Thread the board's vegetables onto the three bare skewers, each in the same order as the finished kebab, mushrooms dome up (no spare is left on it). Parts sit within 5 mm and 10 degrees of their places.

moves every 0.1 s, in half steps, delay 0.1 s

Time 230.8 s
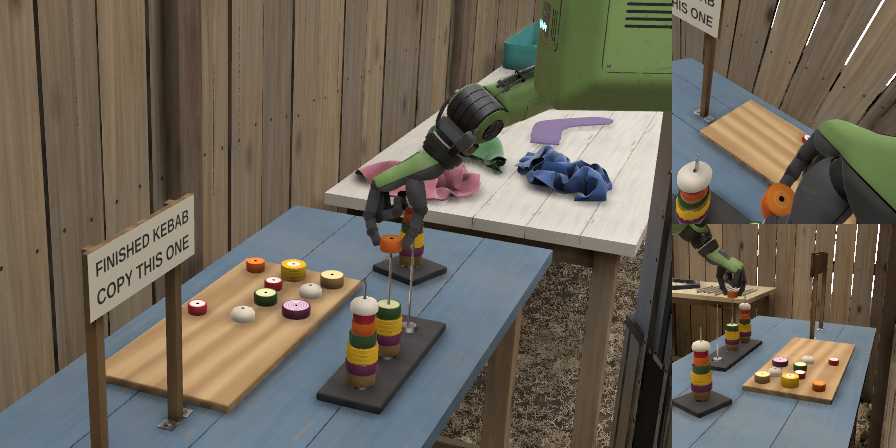C521 R525652635495598480403500523016t515526624i515569625m507545563r490543556e611586680

R500518500500504500500
R500528500500504500500
R501550502494508502500
R501568502486514505500
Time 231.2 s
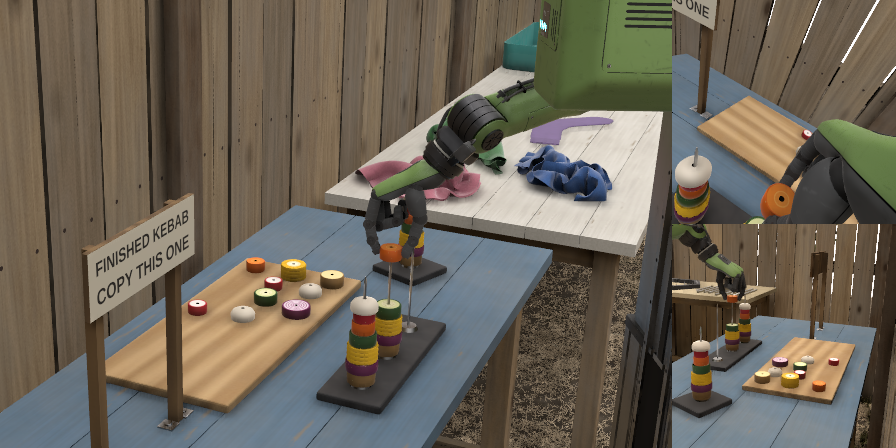C521 R525656635495598480403500526016t515526624i515569625m507545563r490543556e614591675

R501570502484516505500
R501562502485514506500t501506499i501494499
R501544502491510504500t500502500i500498500
R500526500496506501500t500499500i500501500
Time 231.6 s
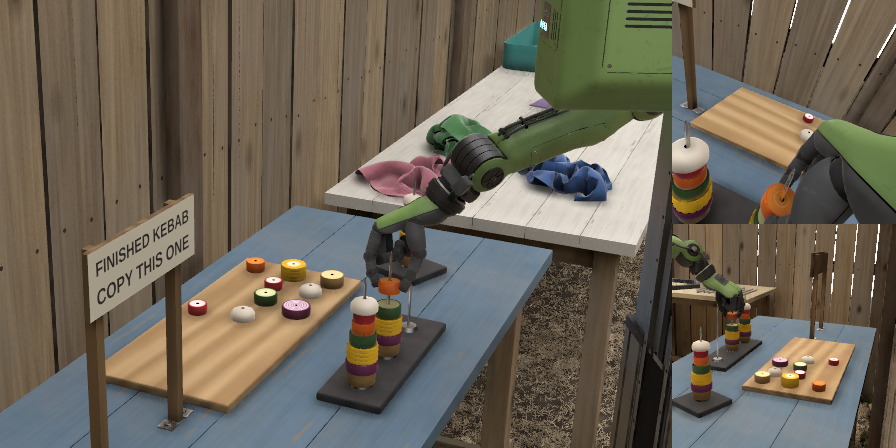C521 R526671635489595470407500536016t515525624i515569625m507545563r490543556e619598664

Rt500498500i500502500
R500502500t500497500i500503500
Rt500497500i500503500
Rt500497500m500499503r500499502
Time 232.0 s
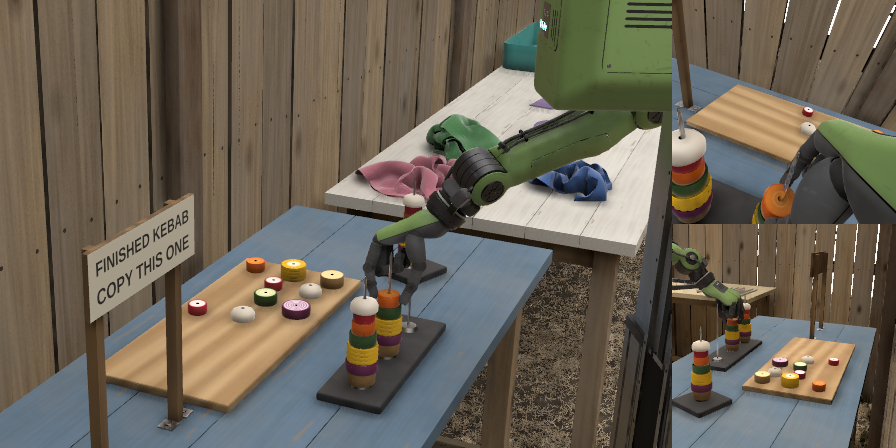C521 R526674635487594469408500538020t515523624i515571625m507545563r490543556e619599662

R500498500t500497500m500499506r500498506
R499484498503496500500i500501500m500500506r500498508
R499466498506492498500m499500506
R499442498514488495500m499500505r500500504
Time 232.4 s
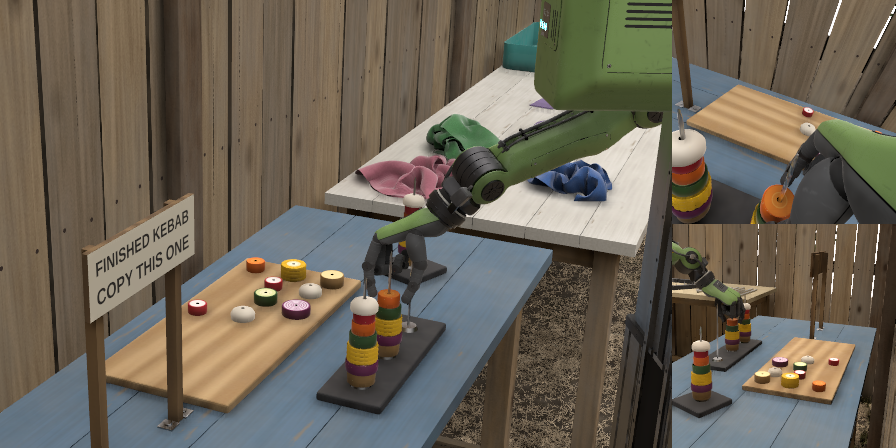C521 R526673635488594469407500537024t515520624i515574625m507544568r490541561e619599663

R496420498518484494500t500501500i500499500m500500504r500500503
R488406501514488495500i500499500
R478404507509496498500
R459414518502502503500m500500501
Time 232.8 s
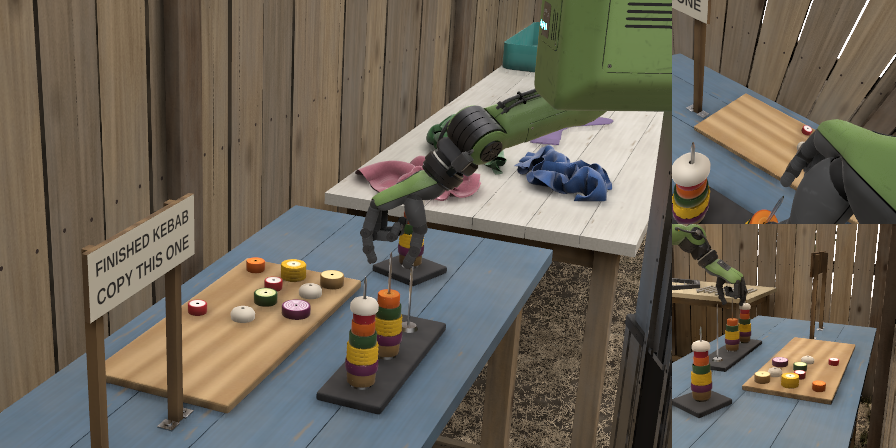C521 R525657635494597478404500528024t515520624i515574625m506544573r490541566e614591675

R443430527498504507500
R443452527496494505500
R448470521497484502500
R459482515498486501500
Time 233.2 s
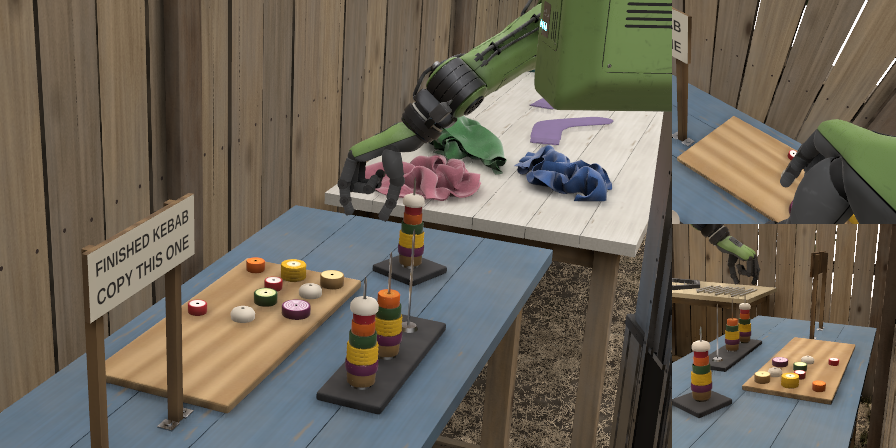C521 R514641640491597478404497527023t515520624i515573625m506544574r490541566e591571695

R477490509502502503500
R492494509505514506500
R498494507505520506500
R498496507505522506500
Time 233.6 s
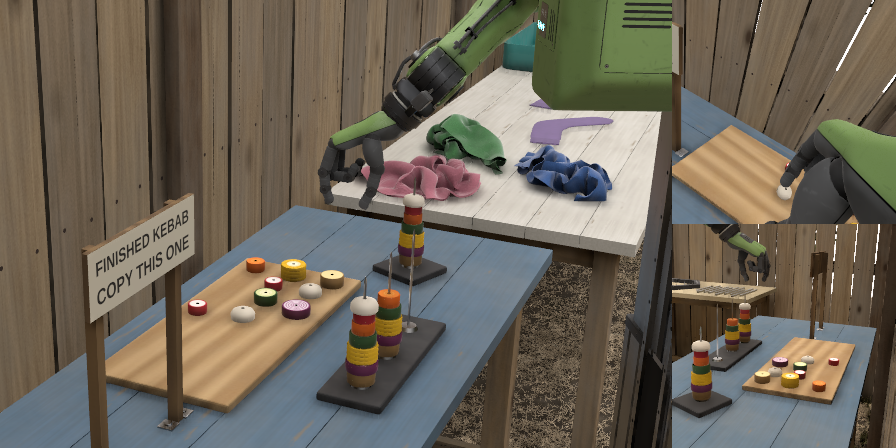C521 R508639643489597479404495527023t515520624i515573625m506544574r490541566e582564699

R494500502504528505500
R492500496501534502500
R488498494502536499500
R476496501502534496500
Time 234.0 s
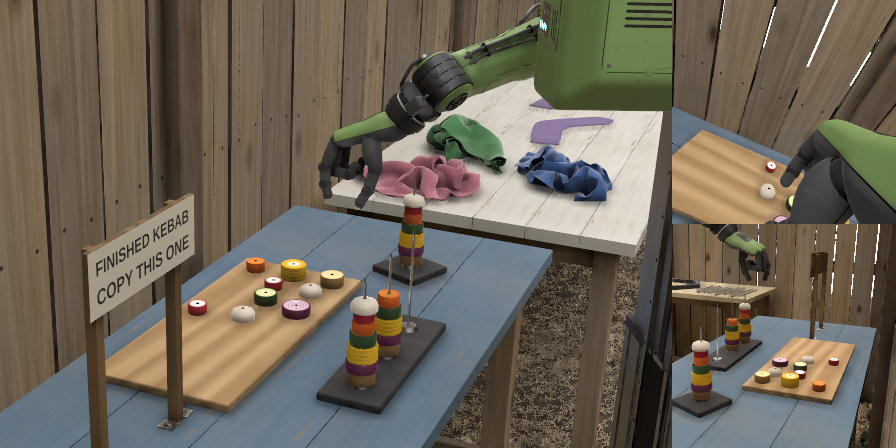C521 R507638644482597484412491546023t515520624i515573625m506544574r490541566e595585688

R452492513502534496500
R427494526502534496500
R407500536502530496500
R401508541500524497500
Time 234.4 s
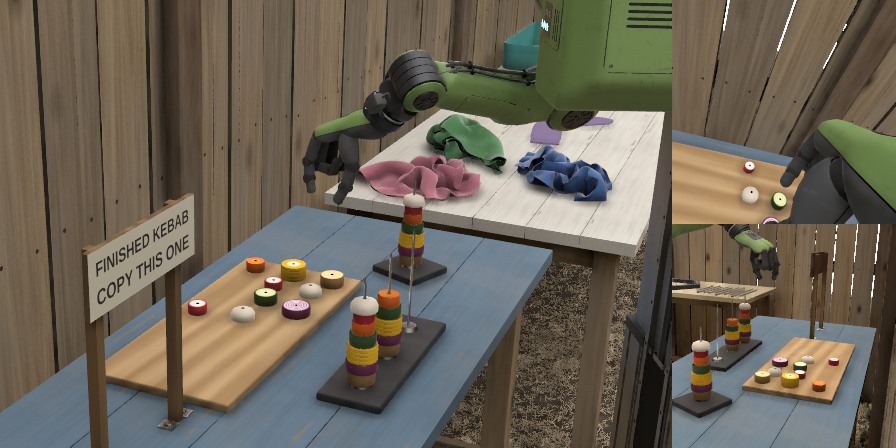C521 R498637646482598490426493567023t515520624i515573625m506544574r490541566e589606670

R402516542499518498500
R408526543499512498500
R410536544500508500500
R414548541498504501500
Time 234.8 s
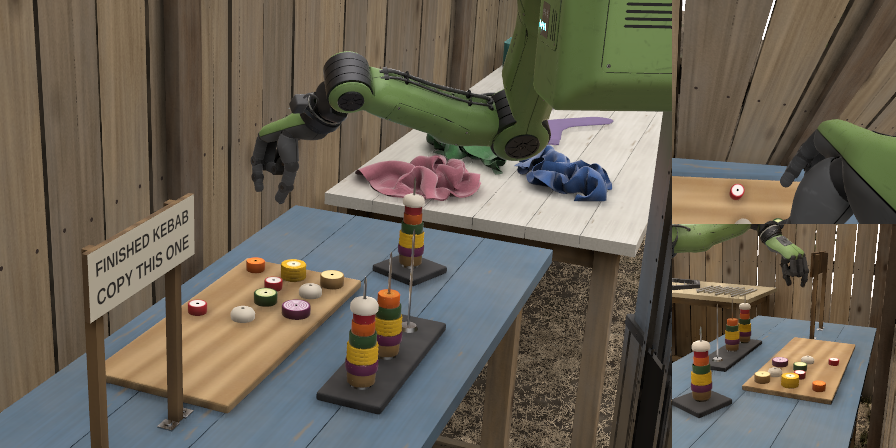C521 R476641654483598492436495577023t515520624i515573625m506544574r490541566e570614661

R420560539497502500500
R430572537497498500500
R439582532498496501500
R451590528497494502500
